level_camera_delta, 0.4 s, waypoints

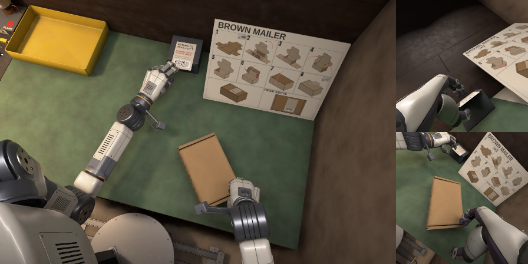R 105 827 76, -4 97 -23, 17 24 96, 60, tips 15 9 124, 24 84 125, 6 84 125, -10 40 66, -21 39 59. L -82 905 533, 45 55 70, -30 84 -46, 34, tips 15 -22 124, 24 -71 126, 6 -71 125, -10 -41 66, -21 -39 60. Base. Camera 1871, 1 94 33, 100 -1 0

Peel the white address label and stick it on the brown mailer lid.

R500500499500500500501t500500500i500500500m500500500r500500500l501500500 L527509542500500500499t500499500i500500500m500500500r500500499l500501500 B500500500
